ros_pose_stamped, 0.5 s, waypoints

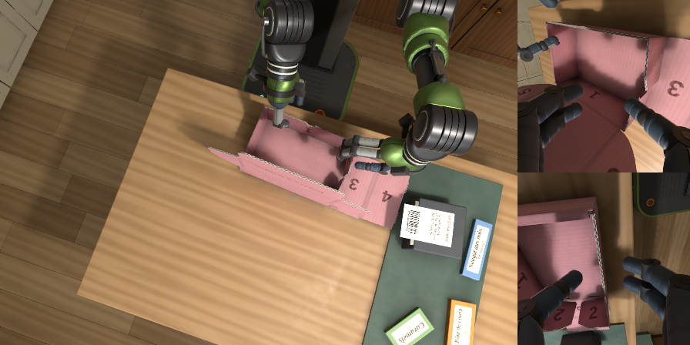R 451 30 107, 3 23 -97, -100 9 -1, 43, tips 0 -32 146, 12 28 147, -12 28 146. L 530 193 147, 9 -64 -76, 7 77 -63, 45, tips 0 31 145, 12 -31 146, -12 -31 147. Base. Camera 767 58 933, -18 -6 -98, -31 95 0
right_pose: {position: {x: 0.4505, y: 0.0302, z: 0.1071}, orientation: {x: -0.672, y: 0.731, z: 0.077, w: 0.091}}
right_gripper: {position: 0.0431}
right_thumb: {thumb_x: 0.0000, thumb_y: -0.0320, thumb_z: 0.1455}
right_index: {index_x: 0.0115, index_y: 0.0284, index_z: 0.1466}
right_middle: {middle_x: -0.0115, middle_y: 0.0281, middle_z: 0.1464}
left_pose: {position: {x: 0.5299, y: 0.1930, z: 0.1466}, orientation: {x: 0.018, y: 0.939, z: -0.338, w: 0.056}}
left_gripper: {position: 0.0449}
left_thumb: {thumb_x: 0.0000, thumb_y: 0.0315, thumb_z: 0.1452}
left_index: {index_x: 0.0115, index_y: -0.0305, index_z: 0.1464}
left_middle: {middle_x: -0.0115, middle_y: -0.0305, middle_z: 0.1468}
base: {forward: 0.0000, left: 0.0000, turn_left: 0.000}

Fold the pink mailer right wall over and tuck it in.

right_pose: {position: {x: 0.4493, y: 0.0578, z: 0.0511}, orientation: {x: -0.668, y: 0.734, z: 0.082, w: 0.090}}
right_gripper: {position: 0.0400}
right_thumb: {thumb_x: 0.0000, thumb_y: -0.0292, thumb_z: 0.1459}
right_index: {index_x: 0.0115, index_y: 0.0276, index_z: 0.1472}
right_middle: {middle_x: -0.0115, middle_y: 0.0284, middle_z: 0.1470}
left_pose: {position: {x: 0.5292, y: 0.1928, z: 0.1466}, orientation: {x: 0.018, y: 0.939, z: -0.338, w: 0.056}}
left_gripper: {position: 0.0448}
left_index: {index_x: 0.0115, index_y: -0.0306, index_z: 0.1464}
left_middle: {middle_x: -0.0115, middle_y: -0.0306, middle_z: 0.1468}
base: {forward: 0.0002, left: 0.0002, turn_left: 0.000}
